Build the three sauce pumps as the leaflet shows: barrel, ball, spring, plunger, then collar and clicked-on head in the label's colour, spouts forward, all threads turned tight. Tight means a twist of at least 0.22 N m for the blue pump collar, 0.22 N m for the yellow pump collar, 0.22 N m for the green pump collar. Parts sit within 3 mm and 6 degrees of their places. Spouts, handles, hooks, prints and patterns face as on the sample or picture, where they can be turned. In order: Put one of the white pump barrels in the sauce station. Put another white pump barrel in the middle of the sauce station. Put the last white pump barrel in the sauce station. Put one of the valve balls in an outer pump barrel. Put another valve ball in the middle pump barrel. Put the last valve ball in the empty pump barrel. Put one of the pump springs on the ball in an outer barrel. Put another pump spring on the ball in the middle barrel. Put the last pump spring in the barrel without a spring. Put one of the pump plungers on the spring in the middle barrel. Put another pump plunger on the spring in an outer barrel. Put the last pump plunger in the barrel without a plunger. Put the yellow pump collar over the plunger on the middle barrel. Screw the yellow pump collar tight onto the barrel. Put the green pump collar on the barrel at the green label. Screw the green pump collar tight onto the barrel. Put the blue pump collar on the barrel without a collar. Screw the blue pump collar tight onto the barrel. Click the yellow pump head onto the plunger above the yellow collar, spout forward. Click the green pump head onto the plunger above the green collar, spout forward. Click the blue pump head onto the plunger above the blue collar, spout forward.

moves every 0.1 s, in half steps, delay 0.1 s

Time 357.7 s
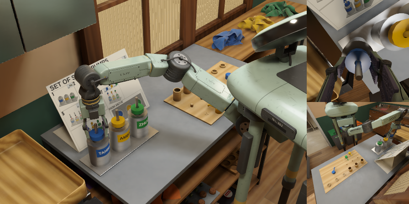C537 R440721497500600500600500505053e517677541

R500500500500604500500
R500500500500560500500
hold
hold
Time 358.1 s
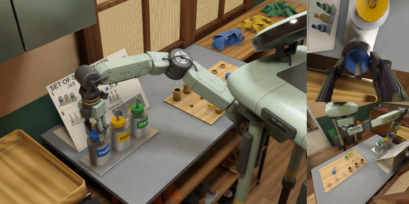C537 R440721497500600500585500448053e518675541

R500500500500500500510
R500500500500500500508
hold
hold
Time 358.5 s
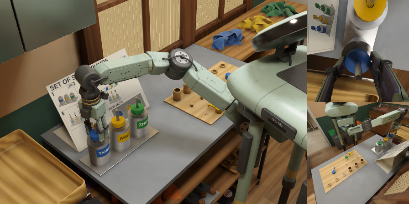C537 R440721497500600500585500448060e518675541

R500500500500496500500
R500500500500462500500
R500500500500418500500
R500500500500392500500
